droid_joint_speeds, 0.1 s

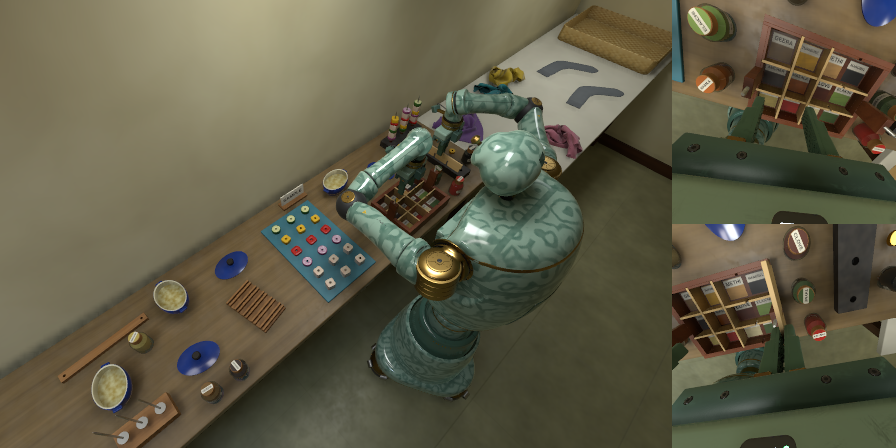R joints 95 61 -73 125 144 -130 -68, 389 -261 1068, 0 -1 -100, 0 -100 1, 4. L joints 88 2 -75 100 132 -134 -29, 378 -59 1033, 1 -1 -100, 9 -100 1, 48. Torso joints 328. Base. Camera -43 697 1958, 41 -41 -82, -68 -73 2

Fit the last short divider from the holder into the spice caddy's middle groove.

[-0.11, -0.64, -0.11, 0.05, -0.40, 0.26, 0.48, 1.00, 0.10, 0.80, 0.03, 0.84, 0.25, 0.10, 0.32, 0.56, -0.021, 0.000, 0.000, 0.00]
